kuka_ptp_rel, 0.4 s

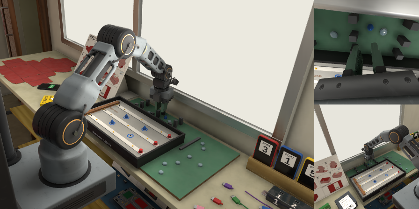R joints -12 44 84 1 45 -5, 599 120 83, 11 3 -99, 29 -96 0, 21. Torso joints 538. Base. Camera -227 -667 698, 63 62 -47, 72 -69 6

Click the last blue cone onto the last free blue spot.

PTP_REL {A1 -0.11, A2 1.58, A3 -2.54, A4 -2.72, A5 0.23, A6 14.92}
